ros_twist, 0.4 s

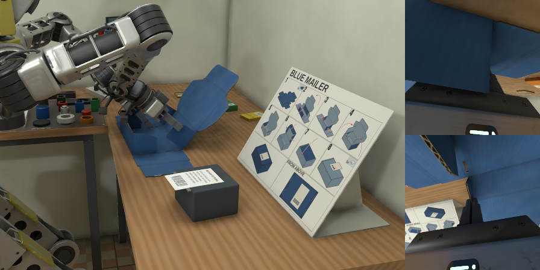R 487 -66 81, 72 -13 -68, 17 99 0, 2. L 479 162 24, 60 -10 -79, 16 99 0, 53. Base. Camera -49 -1215 527, 44 82 -35, 88 -47 2

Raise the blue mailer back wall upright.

right_twist: {linear: {x: -0.076, y: 0.012, z: -0.037}, angular: {x: 0.04, y: 0.20, z: 0.00}}
right_gripper: {position: 0.000}
left_twist: {linear: {x: 0.000, y: 0.000, z: 0.000}, angular: {x: 0.00, y: 0.00, z: 0.00}}
left_gripper: {position: 0.053}
cmd_vel: {linear: {x: 0.000, y: 0.000}, angular: {z: 0.000}}
